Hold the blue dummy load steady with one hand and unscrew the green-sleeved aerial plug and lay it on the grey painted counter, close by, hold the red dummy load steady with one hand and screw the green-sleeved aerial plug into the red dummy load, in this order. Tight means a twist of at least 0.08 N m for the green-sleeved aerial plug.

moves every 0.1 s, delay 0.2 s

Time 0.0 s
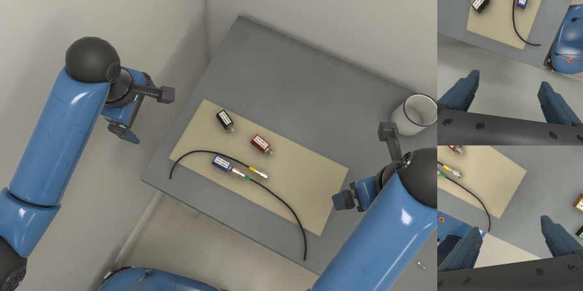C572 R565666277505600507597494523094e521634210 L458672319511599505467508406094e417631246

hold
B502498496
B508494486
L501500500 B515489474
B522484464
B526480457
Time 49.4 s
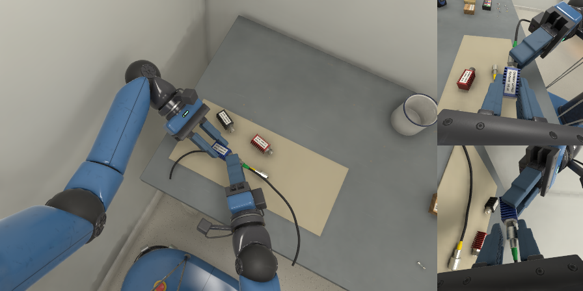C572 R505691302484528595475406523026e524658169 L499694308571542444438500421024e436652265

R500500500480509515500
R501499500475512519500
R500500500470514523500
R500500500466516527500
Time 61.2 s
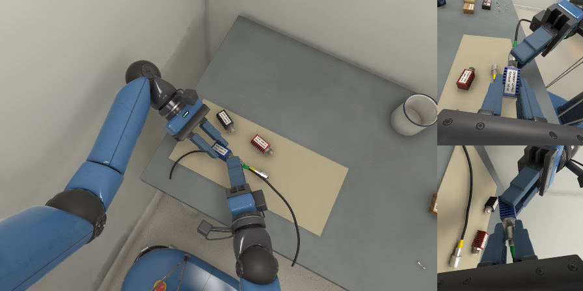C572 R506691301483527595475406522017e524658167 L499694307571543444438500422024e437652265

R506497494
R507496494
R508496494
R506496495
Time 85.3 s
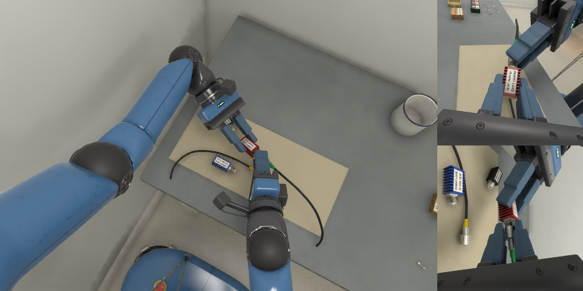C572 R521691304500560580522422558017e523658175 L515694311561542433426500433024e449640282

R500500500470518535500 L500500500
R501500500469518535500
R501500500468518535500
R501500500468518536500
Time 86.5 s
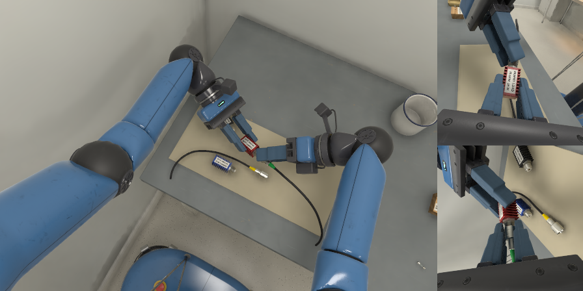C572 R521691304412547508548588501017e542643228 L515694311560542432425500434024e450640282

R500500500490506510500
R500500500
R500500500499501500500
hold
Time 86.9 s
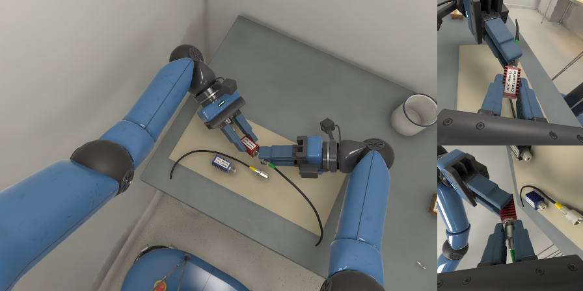C572 R521691304405531510529594481017e546638233 L515694311560542432425500434024e450640283

R501500500
R501500500500500500510
R501500500500500500509
hold
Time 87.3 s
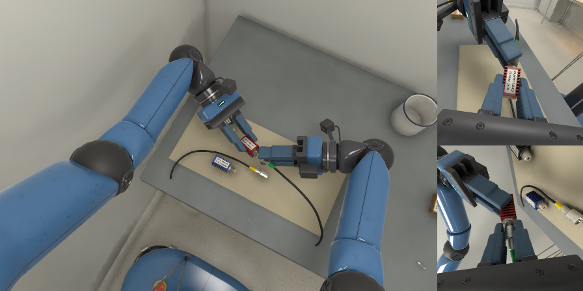C572 R521691304405531510529594481017e546638233 L515694311560542432425500433024e450640283

hold
hold
hold
R499500500501499498500
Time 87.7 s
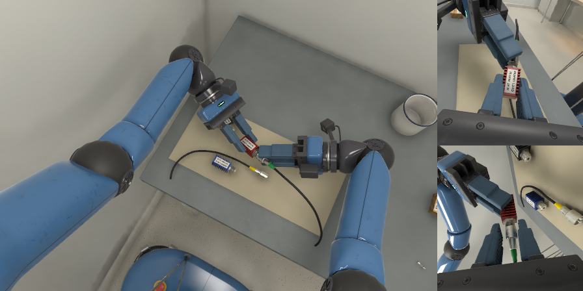C572 R521691304406531510529594481027e546638233 L514694311560543432425500434024e450640282

R499500500506497493500
R499500499513493486500
R499500499520489477500
R499499499526486470500
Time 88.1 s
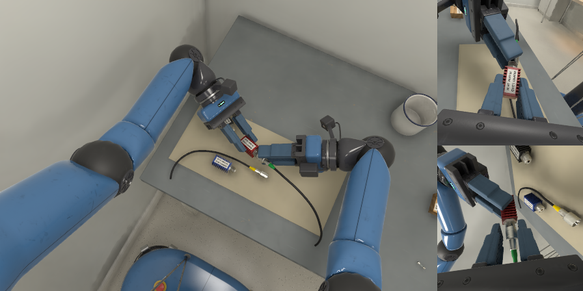C572 R521691304411545508545589496026e544641230 L515694311560543432425500434024e450640282

R499499499529484467500
R499499500530483466500
R500500500531483465500
R500500500531483465500
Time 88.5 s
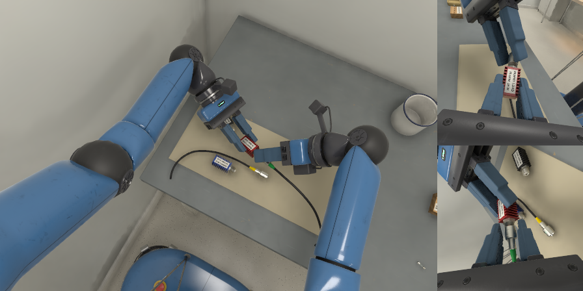C572 R521691304440578518576548544026e534649219 L515694311560542432425500434024e450640282

R500499500531483465500
R500499500531483466500
R500500499531483466500
R500500499531483465500
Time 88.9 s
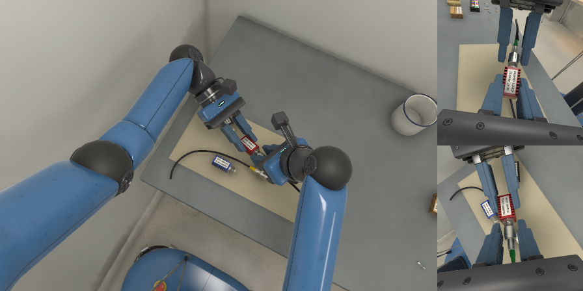C572 R521691304477585547568479570026e526656201 L515694311560542432425500434024e450640283

R500500500532483465500
R500500500531483465500
R500500500530484467500
R499501499527486471500
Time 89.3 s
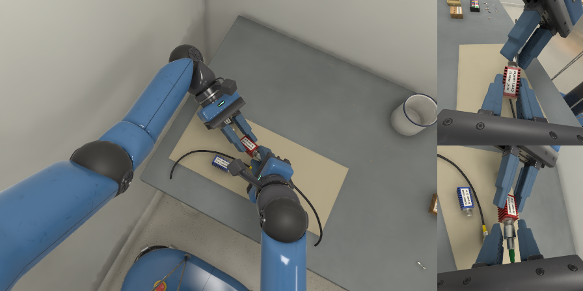C572 R521691304499565576529427562026e523659180 L515694311560543432425500434024e450640282

R499501499520490479500
R500501500512494487500
R500501500506497494500
R500501500
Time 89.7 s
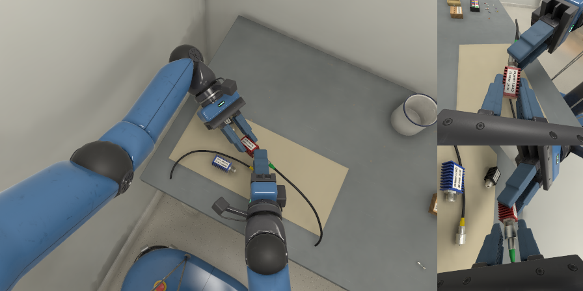C572 R520691304503538592492408538026e523658171 L515694311560543432425500434024e450640282

hold
hold
R500500500500500501474
hold
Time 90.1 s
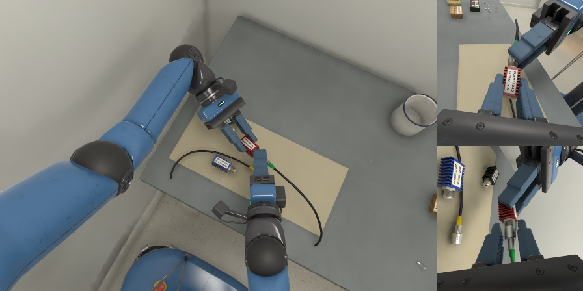C572 R520691304502536593490407536026e523658170 L515694311560543432425500434024e450640282

hold
hold
hold
hold
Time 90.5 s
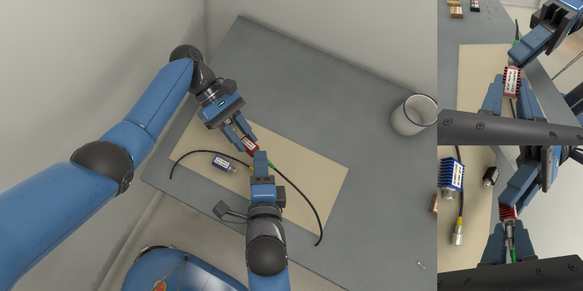C572 R520691304502536593491407536017e523658170 L515694311560542432425500434024e450640282

R500499499498501502500
R500499500493504507500
R501500500487507514500
R501500501480511523500
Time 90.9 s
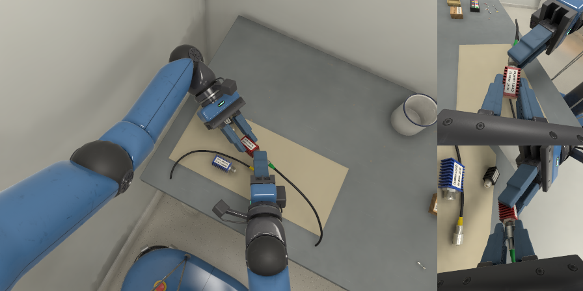C572 R520691304502544590500410544017e523658171 L515694311560542432425500434024e450640283

R501500501474515530500
R500500501470517534500
R500501500469518535500
R500501500469518535500
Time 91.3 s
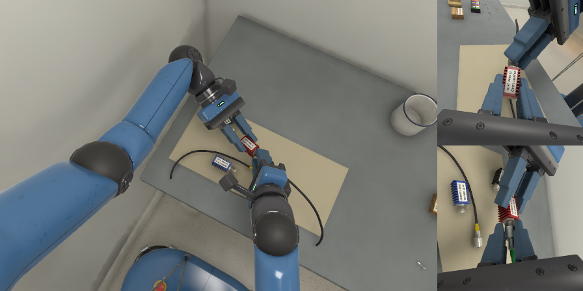C572 R520691304494572570541438567017e523658184 L515694311561542432426500433024e449640282

R501500500469518535500
R501500500469518535500
R501500500469517535500
R500500500468517535500
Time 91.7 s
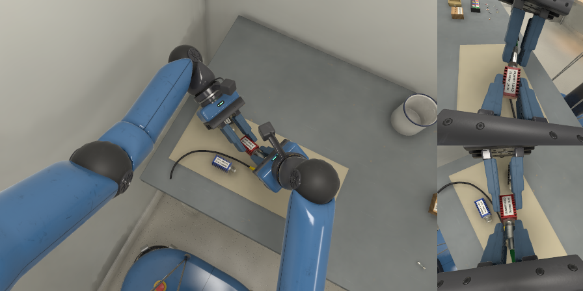C572 R520691304460586532577513562017e527655206 L515694311560542433426500433024e449640282

R500499500468518534500
R500499500469518534500 L500499499
R501499500470517534500
R501500500470516532500
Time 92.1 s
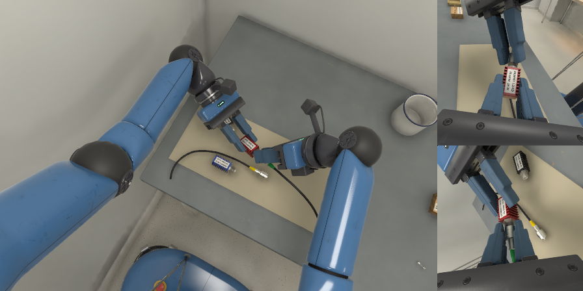C572 R520691304423563510563574521017e537647222 L515694311560542432425500434024e450640282

R500500500474515528500
R500500500482511519500
R500499500489506511500
R500499501495503504500
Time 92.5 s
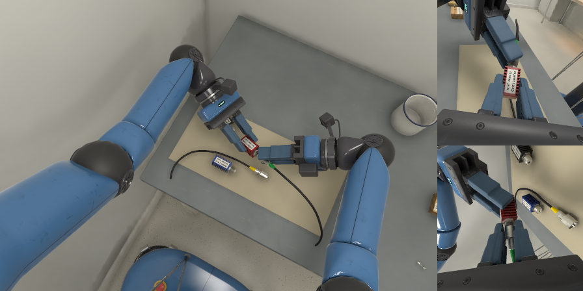C572 R521691304407535509533593485017e545640231 L515694311560542432425500434024e450640282

R500500500
hold
hold
R501500500500500500510
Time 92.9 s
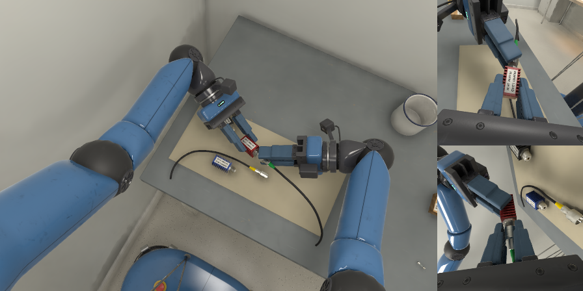C572 R521691304406531510529594480017e546639232 L515694311560542432425500434024e450640283

R501500501500500500509
hold
hold
hold
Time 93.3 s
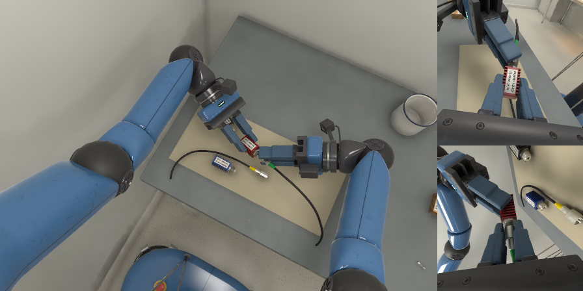C572 R521691305405531510529594481027e546638233 L515694311560542432425499433024e450640282

R499500499
R499500499501499498500
R500500499505497493500
R500500499512494487500
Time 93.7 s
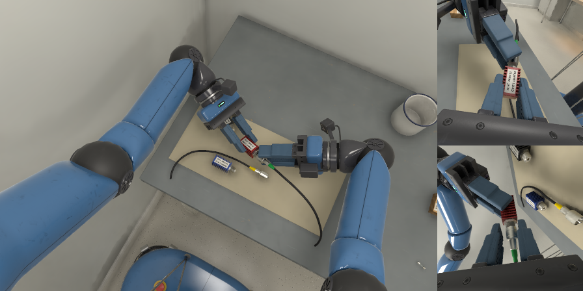C572 R521691305406532510530593481026e546638233 L515694311560543432425500434024e450640282

R499500499520489478500
R499499500526486471500
R499499500529484468500
R499500499530483466500
